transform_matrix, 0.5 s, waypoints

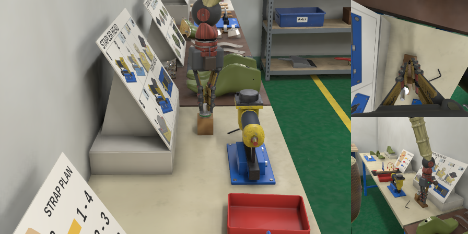R 604 -111 848, 2 0 -100, -96 -29 -1, 7. Base. Camera 583 1171 1355, 8 -92 -39, -100 -7 -3
matrix: 0.289 -0.957 0.016 0.604 -0.957 -0.289 -0.001 -0.111 0.006 -0.015 -1.000 0.848; gripper: 0.007
base: 0.000 0.000 0.000

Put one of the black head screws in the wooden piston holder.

matrix: 0.289 -0.957 0.016 0.603 -0.957 -0.289 -0.002 -0.111 0.006 -0.015 -1.000 0.837; gripper: 0.000
